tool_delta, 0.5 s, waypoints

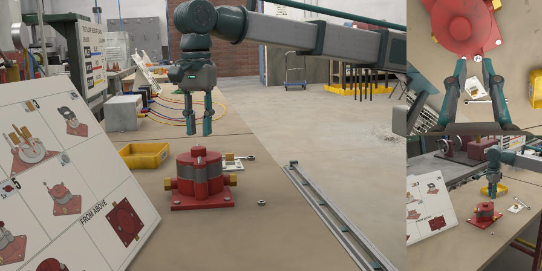R -18 172 946, -1 100 -1, -92 -1 39, 24. Base. Camera 302, -1 20 98, 100 5 0

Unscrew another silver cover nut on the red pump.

R496507532501499510500 B500500500
